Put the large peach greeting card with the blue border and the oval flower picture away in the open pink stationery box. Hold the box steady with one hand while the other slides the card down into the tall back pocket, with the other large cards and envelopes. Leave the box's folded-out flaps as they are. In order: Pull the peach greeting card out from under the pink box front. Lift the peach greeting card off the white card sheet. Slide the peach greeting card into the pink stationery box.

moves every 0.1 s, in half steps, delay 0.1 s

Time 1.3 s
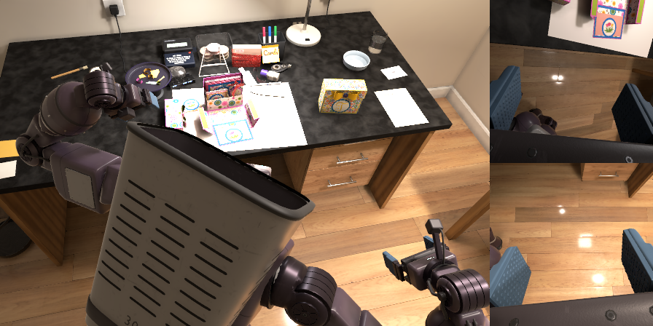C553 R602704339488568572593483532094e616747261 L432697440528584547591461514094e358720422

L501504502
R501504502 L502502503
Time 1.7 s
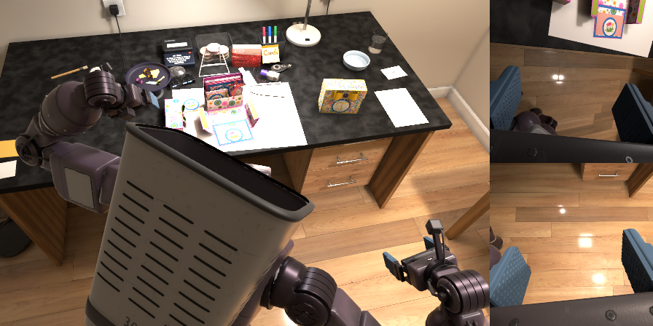C553 R602705339487568572593484532094e616747261 L433697440528584547591461514094e358720422

R527520528526484519500 L543490560501488476500e490466480
R534528540536478527491 L560482585502482466497e501460502
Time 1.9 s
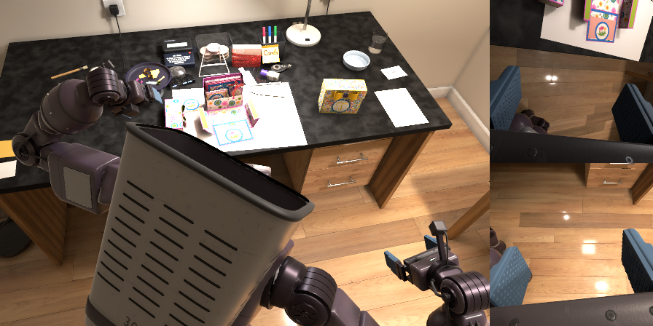C553 R603706341481563575593486535094e615751262 L436696444531582548588456517094e357718420

R539534554540472534500 L572478603503478460500e512464526
R537538566539470539495 L579472614506478456495e517470539
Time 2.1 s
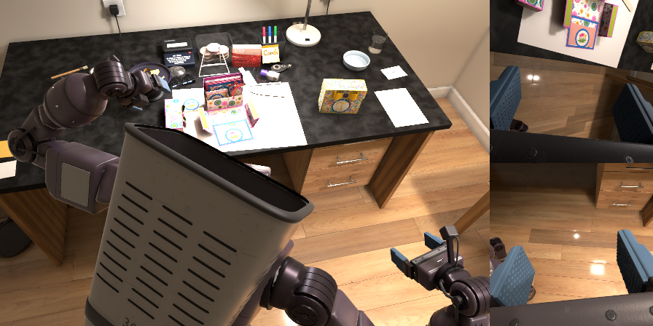C553 R607709345468550581591491541085e612759265 L442694454538577551580445523094e357713420

R525536577529464543500 L577462615510480451500
R512536587519460545494 L573454612515480448500
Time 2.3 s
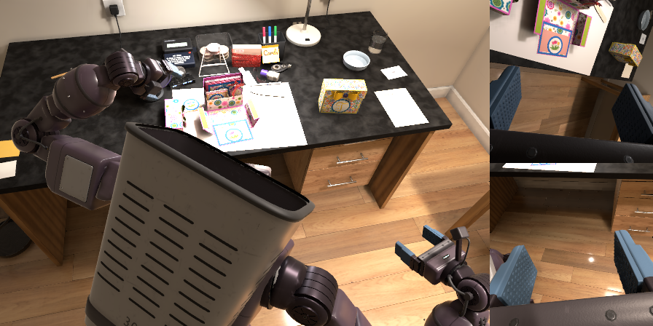C553 R611713352453533582586498550080e609768271 L450691465545570556569433528091e359710424

R496534602509460544500 L574444607520486445500
R478530608498462542495 L572436596526492444496
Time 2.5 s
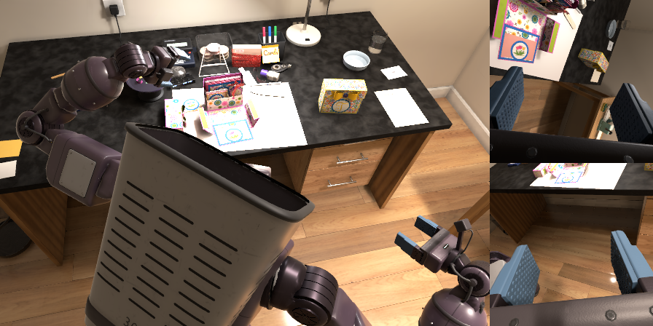C553 R612717362437520575577508563074e610773278 L458687477553558562554421528089e362707428

R459524611488464538500e530508585 L575434574533502444500
R444518611481466533496e531500587 L578440553538514448500
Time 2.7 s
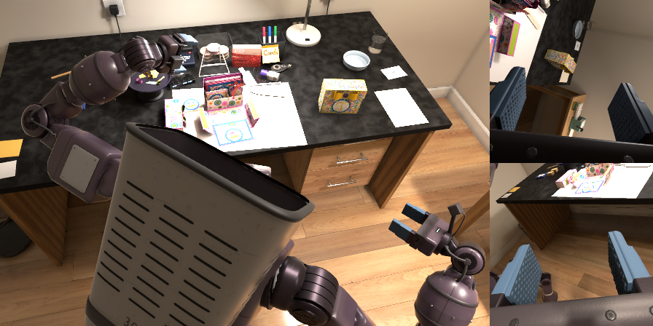C553 R609720373425511565566520573069e612775286 L465680487561540568537409521085e365705432

R428514607476472529500e531494582 L583456526539526454500
R419508601471478525496e527488577 L587472502540538463497
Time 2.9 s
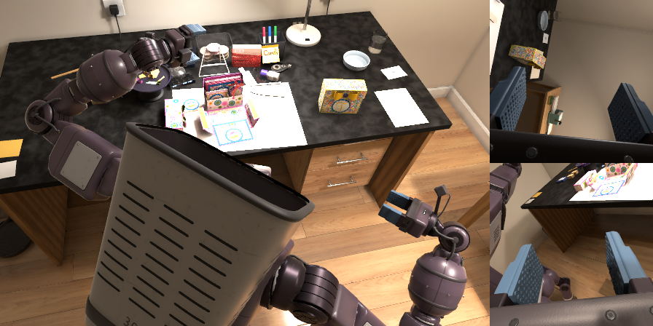C553 R602722385417506555553533578065e616776296 L474674491570520568521402506085e367705435

R409506593467482523500 L591494483538546474500
R407502585470486519497 L590510474535550480500
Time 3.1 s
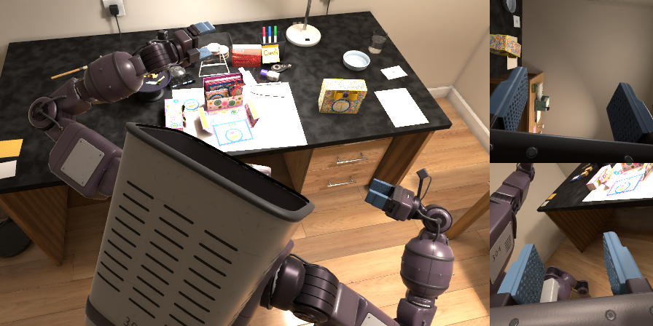C553 R594723395412503548544545578061e619775304 L483672491581502559509401491082e369704437

R425502561475492513500 L568520473526542488500
R449500539482496509500 L545522481518530495500
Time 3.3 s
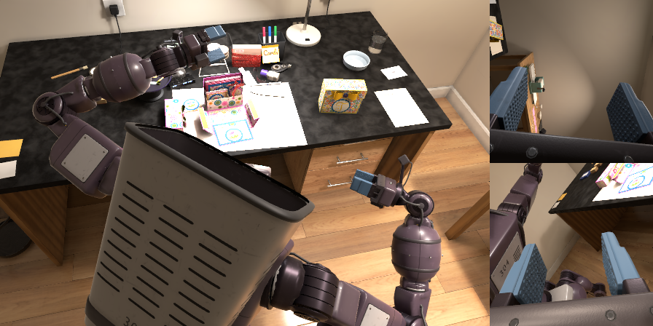C553 R584723403410502543537556575058e621773312 L492674488589491544501402478082e371703440

R461498525487500506500 L533518484514522500500
R463498523489500505500 L530518488511520503497
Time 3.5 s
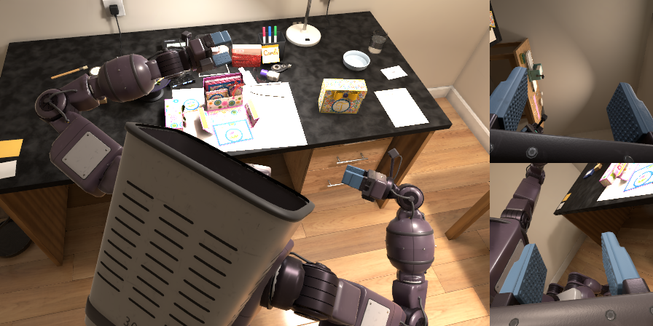C553 R579723407409502542534561572058e622772316 L495676487593488535498404473082e373702441

R463500523487498506500 L531520490510520501497
R463500523487498506496 L533522489510520501500
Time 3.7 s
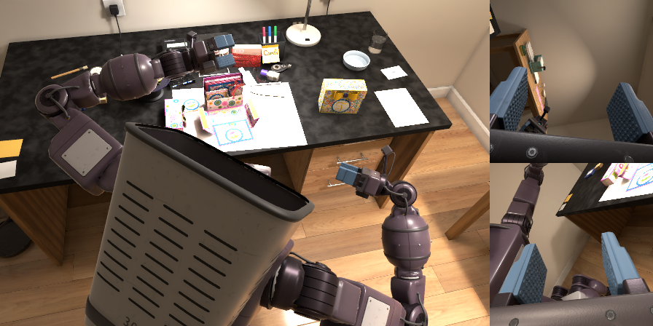C553 R575723409409502542533564569058e622772318 L498678486595488528497405469082e374698442

R458502527485498507500 L535528488512522504500
R452502528485498507500 L537536488513526509500
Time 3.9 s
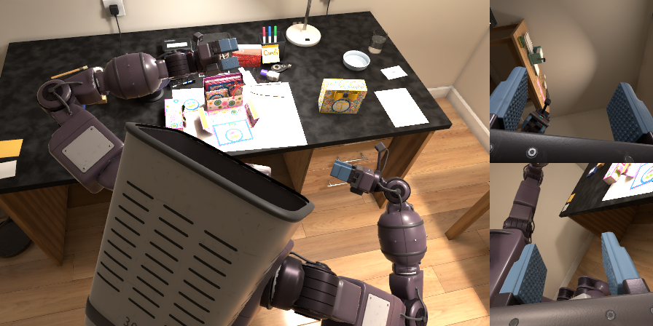C553 R571723412409502541531568566058e622771321 L502680484597487521495406466079e376695443

R447504529484500508500 L537540488514526510500
R445506530484500508500 L539542490514526510500
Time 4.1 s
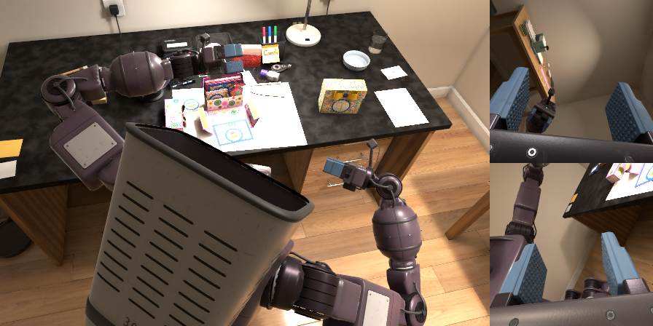C553 R566724415408501540529573563054e623770325 L506684483599490511495408462079e379692445

R430512535479500511497 L543556489518532514500
R409524543472500513494e487506555 L550576492524540523497
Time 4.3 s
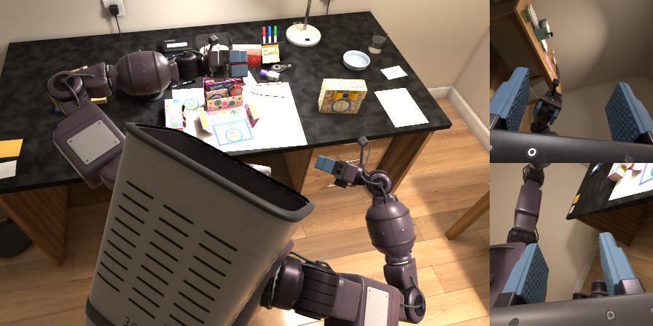C553 R560724418408501540526577558051e623770328 L510688482600493501494410457079e382691448

R397540546467502516500 L551598499527542532500
R393554544466504517500 L544606506528538541500
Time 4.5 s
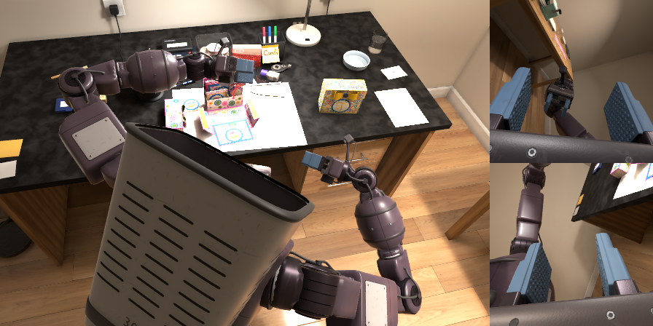C553 R550727422408501540522584549048e622770334 L515697481599503485496413450076e388691452

R401570541464508518500 L532608513532534546500
R412586541464512518495 L519608523534528550497
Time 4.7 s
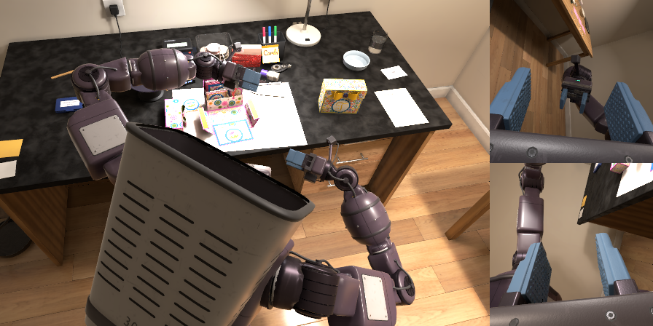C553 R539733427409500541517591538048e619772339 L519709482594520474501419442076e395691457

R431602541466518517500 L508608531536520553500
R449612539468522517497 L495602536537512555500
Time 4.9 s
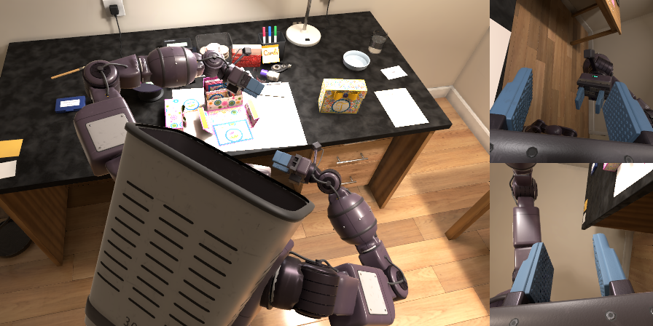C553 R531742431411499545512596526043e616774343 L521720485586540469509427432073e402691461

R464618537471526518500e456550483 L481592541540504555500
R476618534473526517500e452552476 L470588547541498554497
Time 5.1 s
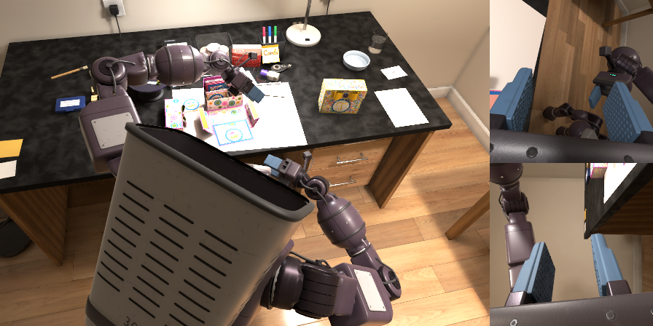C553 R526754435415499552508599515040e612778343 L520730488575560472519440423073e408689463

R485598528478522514500 L462580545544492548500e513490501
R493570519485516510500 L453570539550488537500
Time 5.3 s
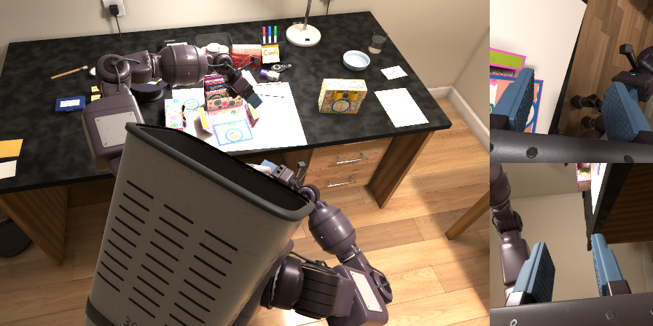C553 R523766438420499560503600505040e607784341 L517739493562576483530457415070e411687463

R496540509490510504500 L448552526552484522500
L447532510551484506500
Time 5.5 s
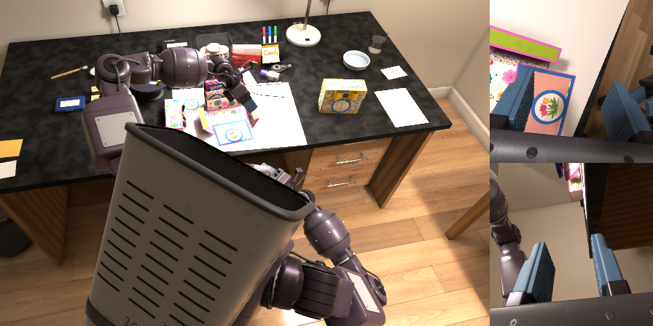C553 R523771440423499564500600501040e604787339 L511746497553585500538476411070e411687463

L457514499543488494500
R500500500 L470504493531494490497
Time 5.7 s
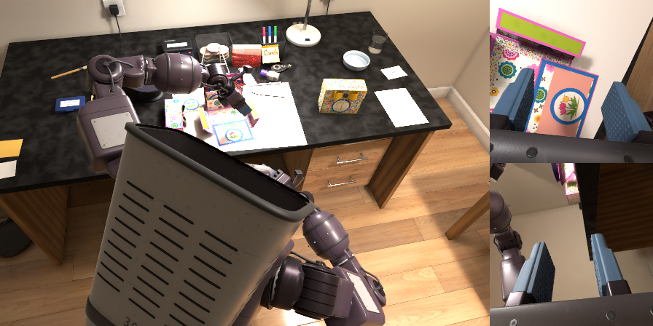C553 R523773440424500564500600499040e603788338 L506749498552583518543492410070e406686461

L484500493518496491500
hold
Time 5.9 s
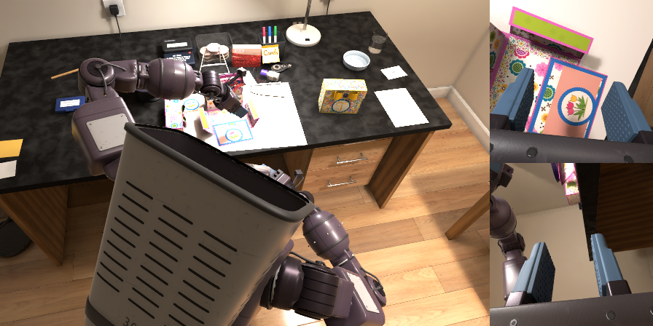C553 R523773440424500564500600499040e603788338 L504749497555579527545499410070e400687459

L497500499502500499500
hold
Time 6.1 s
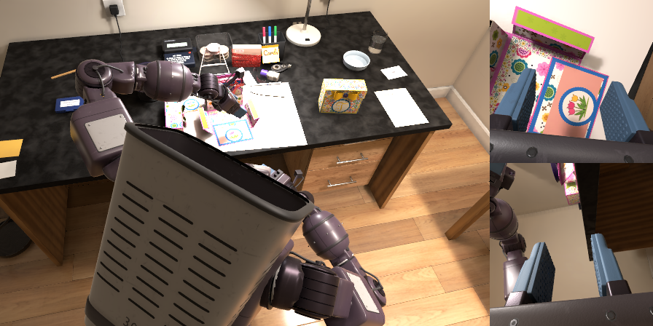C553 R523773440424500564500600499040e603788338 L503749497556578528545500411067e398688458

hold
hold
hold
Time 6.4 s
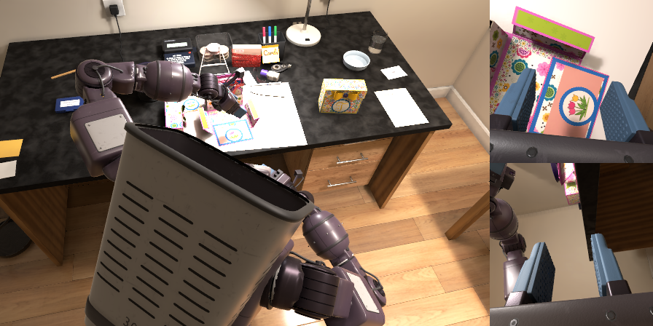C553 R523773440424500564500600499040e603788338 L503749497556578528545500411067e398688458

R500502500 L498510508500500500460
R500506500500502500500 L496524519500502500460
R498512501500504500500 L491544534500502500460
